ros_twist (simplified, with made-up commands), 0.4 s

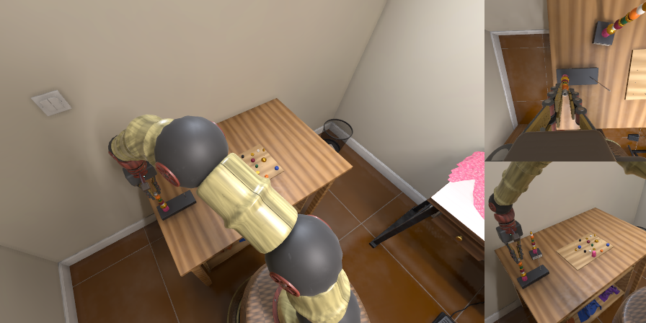R 517 450 194, 0 0 -100, 38 -93 0, 13. Base. Camera 50 185 977, 57 -11 -81, -18 -98 1

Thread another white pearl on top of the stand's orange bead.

twist: {linear: {x: 0.001, y: 0.001, z: -0.025}, angular: {x: 0.00, y: 0.00, z: 0.00}}
gripper: {position: 0.025}
cmd_vel: {linear: {x: 0.000, y: 0.000}, angular: {z: 0.000}}
